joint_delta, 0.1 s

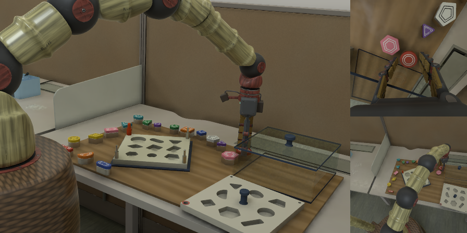R joints 0 56 16 52 0 55 45, 811 2 51, 0 0 -100, 71 71 0, 64. Torso joints 197. Base. Camera -144 -891 564, 57 76 -31, 81 -58 4

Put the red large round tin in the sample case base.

R500504501498499498506483 B500500500
